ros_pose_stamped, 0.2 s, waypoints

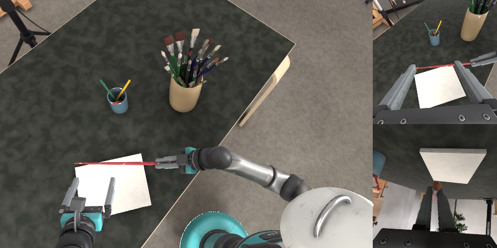R 343 258 160, 15 77 -62, -99 11 -10, 10. L 267 435 347, 77 -8 -63, -11 -99 -1, 80. Camera 134 286 1068, 35 -14 -93, -13 -99 10
right_pose: {position: {x: 0.3431, y: 0.2580, z: 0.1596}, orientation: {x: -0.616, y: 0.656, z: 0.254, w: 0.355}}
right_gripper: {position: 0.0096}
left_pose: {position: {x: 0.2674, y: 0.4355, z: 0.3471}, orientation: {x: 0.903, y: -0.050, z: 0.427, w: 0.019}}
left_gripper: {position: 0.0800}

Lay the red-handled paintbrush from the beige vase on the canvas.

right_pose: {position: {x: 0.3307, y: 0.2765, z: 0.1054}, orientation: {x: -0.594, y: 0.677, z: 0.284, w: 0.331}}
right_gripper: {position: 0.0000}
left_pose: {position: {x: 0.2675, y: 0.4356, z: 0.3470}, orientation: {x: 0.903, y: -0.050, z: 0.427, w: 0.019}}
